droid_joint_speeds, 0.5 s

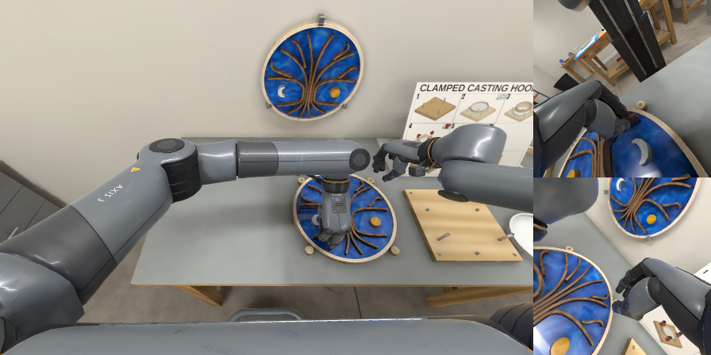R joints 94 110 -126 134 48 -26 50, 483 -332 133, 0 0 -100, 97 26 0, 16, tips 17 31 124, 25 62 125, 6 63 125, -13 40 66. L joints 73 5 -77 77 112 -87 -94, 342 -159 48, -7 1 -100, 100 7 -7, 0, tips 17 -39 123, 24 -55 125, 6 -55 124, -14 -42 56. Torso joints 738. Base. Camera 124 -2 604, 59 -1 -81, -2 -100 0

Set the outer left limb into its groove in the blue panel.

[0.00, 0.00, 0.00, 0.00, 0.00, 0.00, 0.00, 0.84, 0.000, 0.000, 0.000, 0.000, 0.000, 0.000, 0.000, 0.000, 0.000, 0.000, 0.000, 0.000, -0.03, -0.05, -0.02, -0.08, -0.03, 0.01, -0.04, 1.00, 0.000, 0.000, 0.000, 0.000, 0.000, 0.000, 0.000, 0.000, 0.000, 0.000, 0.000, 0.000, 0.000, 0.000, 0.000, 0.000]
